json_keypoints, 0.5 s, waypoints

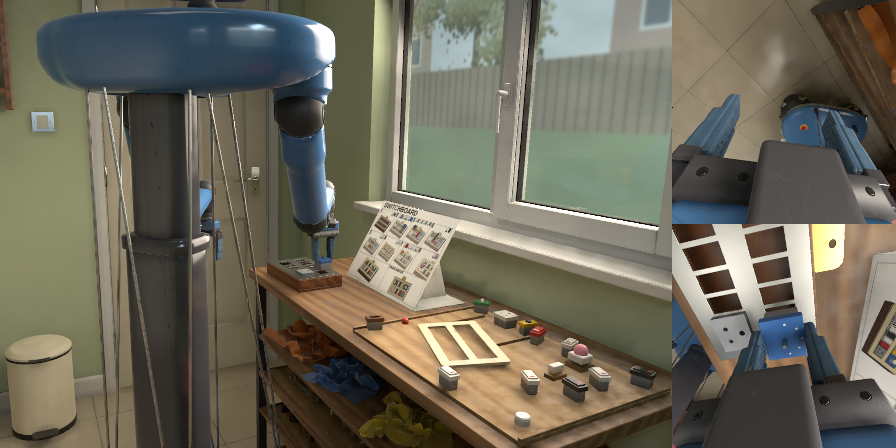R 614 -60 95, 0 0 -100, 78 -63 0, 44. L 535 351 76, 0 0 -100, 0 -100 0, 94. Base. Camera -1059 -737 548, 92 35 -18, 36 -93 2
{"right": {"points": [613.8, -59.4, 214.6, 589.1, -39.8, 94.4, 639.1, -79.9, 94.7]}, "left": {"points": [535.3, 350.6, 196.0, 535.2, 293.6, 76.0, 535.2, 407.6, 76.0]}, "base": [0.0, 0.0, 0.000]}

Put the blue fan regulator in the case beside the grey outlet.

{"right": {"points": [613.4, -59.0, 196.7, 592.6, -42.5, 76.6, 634.9, -76.4, 76.9]}, "left": {"points": [535.0, 350.4, 196.3, 535.0, 293.4, 76.2, 535.0, 407.4, 76.3]}}
